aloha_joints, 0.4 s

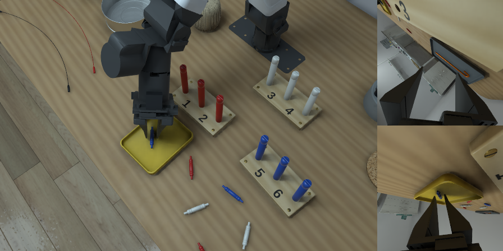R joints -4 5 129 15 64 -52, 424 -279 820, 49 41 -77, -78 61 -17, 20. L joints -26 -4 124 34 43 -8, 372 315 903, 58 -54 -61, 11 80 -59, 75. Camera 550 40 1457, -27 -39 -88, -76 64 -5
[-0.446, -0.071, 2.173, 0.588, 0.745, -0.139, 1.00, -0.065, 0.082, 2.256, 0.261, 1.111, -0.901, 0.26]

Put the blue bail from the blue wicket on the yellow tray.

[-0.446, -0.071, 2.173, 0.588, 0.745, -0.139, 1.00, -0.080, -0.026, 2.125, 0.508, 1.104, -0.912, 0.26]
